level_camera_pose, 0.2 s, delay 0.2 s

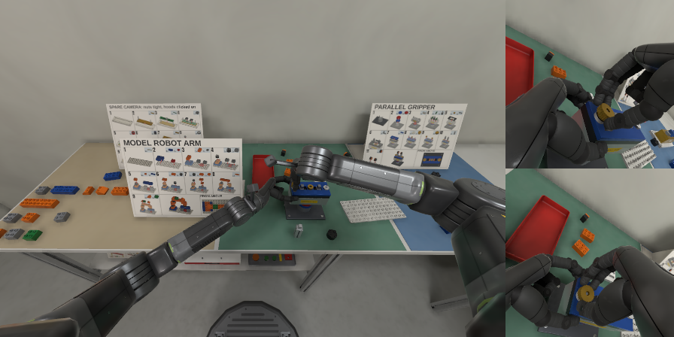R 146 479 403, 0 100 0, 19 0 98, 21, tips 14 26 125, 24 61 125, 6 62 125, -10 40 61, -21 39 55. L 147 516 402, 98 21 -1, -1 0 -100, 53, tips 15 -12 124, 24 -80 125, 6 -80 125, -10 -43 56, -22 -42 51. Base. Head 0 45. Camera 1469, 0 71 70, 100 0 0
R537620351500600500519500598021t500500500i500500500m500500500r500500500l500500500 L537629350598521499499500400053t500500500i500500500m500500500r500500500l500500500 B500500500 E500500

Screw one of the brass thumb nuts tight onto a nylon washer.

R537620350500600499443500582016t501503499i499498500m500498500r500500505l500500504 L537629350598521499499500400038t501485498i499510499m500506499r500501500
